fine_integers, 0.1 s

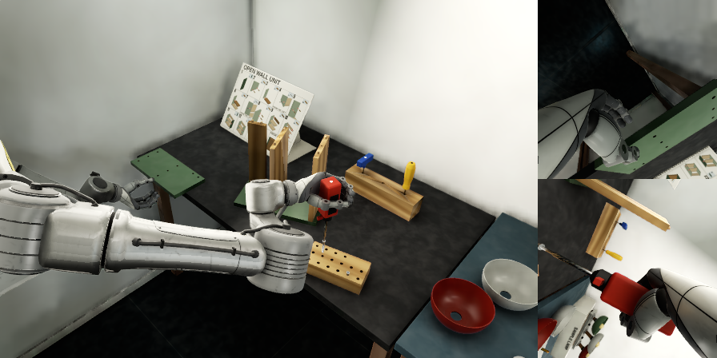R 763 -341 1023, 38 -91 -15, 92 38 3, 0, tips 18 42 128, 24 56 131, 6 49 130, -11 56 129. L 590 390 758, 100 -1 0, 0 0 100, 44, tips 14 -21 134, 24 -81 135, 6 -81 135, -11 -81 132. Base. Camera 27 -770 1736, 57 55 -61, 70 -71 0
76299,-34110,102327,10155,14758,-8382,0,1767,4205,12846,2400,5578,13114,628,4950,13040,-1063,5574,12905,59048,38957,75786,12183,12021,12001,4365,1368,-2094,13430,2448,-8076,13488,630,-8082,13482,-1126,-8099,13167,0,0,0

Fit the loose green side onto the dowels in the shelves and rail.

76270,-34090,102397,10183,14800,-8364,0,764,5989,12255,2184,4513,12665,605,4929,12988,-1125,5421,12834,59837,38986,75780,12180,12018,12001,3535,1463,-2559,13429,2448,-7776,13588,629,-7682,13582,-1126,-7499,13167,1,-11,2
